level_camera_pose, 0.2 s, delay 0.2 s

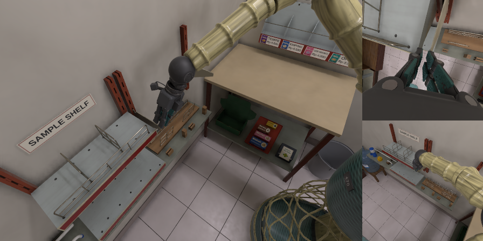R -115 579 459, -41 90 -16, 57 39 72, 12. Base. Camera 951, -5 79 62, 100 6 0
R471645365459590484557539572012 B500500500

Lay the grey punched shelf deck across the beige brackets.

R479649353448577463557563552012
